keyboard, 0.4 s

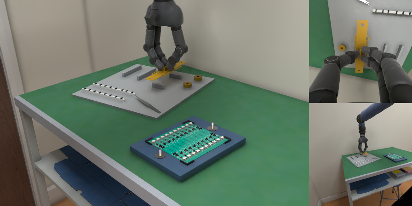R 17 338 1020, 1 100 0, -81 0 58, 2, tips 0 -13 176, 15 12 178, -15 11 178. Camera 1189, -2 41 91, 100 5 0

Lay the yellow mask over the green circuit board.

> d6 r16 s74 e3 x2
